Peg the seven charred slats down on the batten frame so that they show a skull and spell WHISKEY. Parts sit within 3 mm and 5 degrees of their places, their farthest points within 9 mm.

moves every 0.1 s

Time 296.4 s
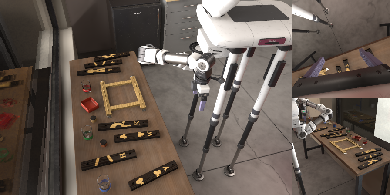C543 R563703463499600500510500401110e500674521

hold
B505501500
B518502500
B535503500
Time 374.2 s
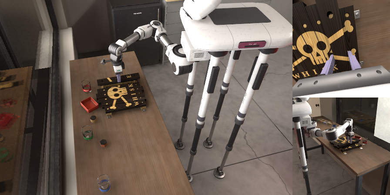C543 R453748562499600506474494596041e514691626

R500509500
R500514500
R500516500
R500515500
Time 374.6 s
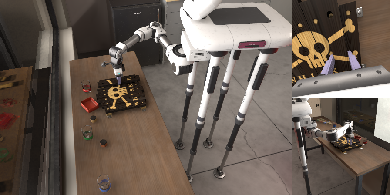C543 R453753562499600506474494596041e514693627

R500513500498500500500
R500511500496500499500
R500511500495500498500
R500508500
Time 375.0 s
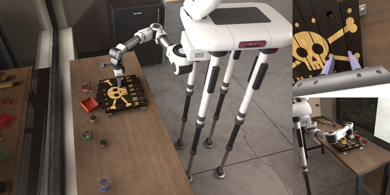C543 R453756562500600501474499596041e515697628

hold
hold
R500503500
R500501500500500499510
R500500500500500499509
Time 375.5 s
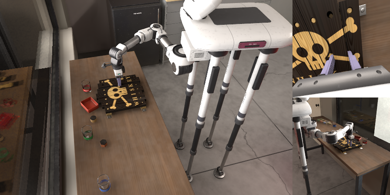C543 R453756562500600501473499596041e515697628

hold
hold
hold
R500497500
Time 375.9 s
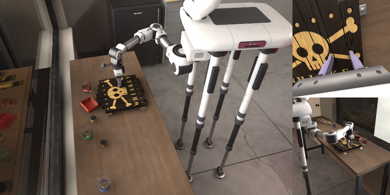C543 R453756562500600501473499596050e515697628

R500494500
R500492500
R500492500
hold
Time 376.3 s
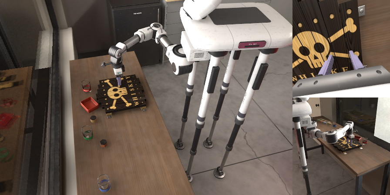C543 R453754562500600501473499596050e515696628

hold
hold
R500500500500500500466
hold
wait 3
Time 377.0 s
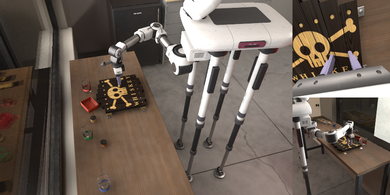C543 R453753562500600501474499596043e515695628

hold
hold
hold
R500502500
R500505500
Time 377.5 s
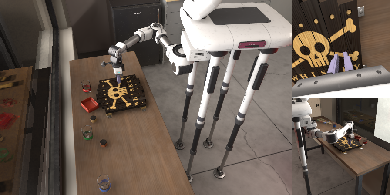C543 R453753562500600501474499596016e515695628

R500509500
R500512500
R500513500
R500511500
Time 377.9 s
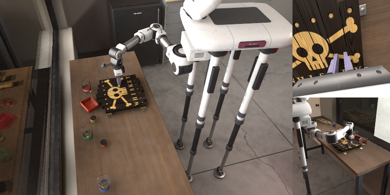C543 R453756562500600501474499596016e515697628

R500513500
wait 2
R500508500
R500502500
R500490500e500499500
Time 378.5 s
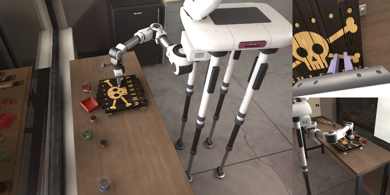C543 R453756562500600501474499596016e515697628

R501476500500500500540
R507461499500500500540
R514455498500500500540
R521455497500500500540
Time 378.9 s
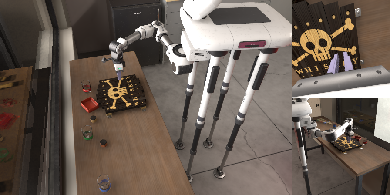C543 R455743562500600501474499596016e517691628

R526458496500500500540
R525464496500500499540
R522471496500500499537
R515480498
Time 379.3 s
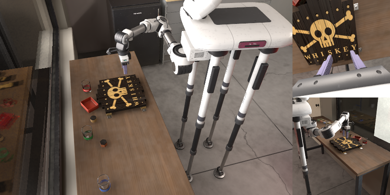C543 R465728560500600501474499596056e523683628

R510487499
R504494499
hold
hold
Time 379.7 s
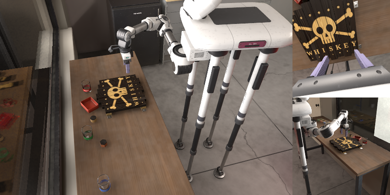C543 R468725560500600501474499596080e525682628

hold
hold
hold
hold
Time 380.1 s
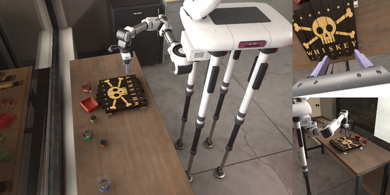C543 R468725560501600501474499596080e525682628

hold
hold
hold
hold
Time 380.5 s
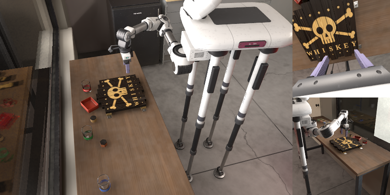C543 R467725560501600501474499596080e525682628

done
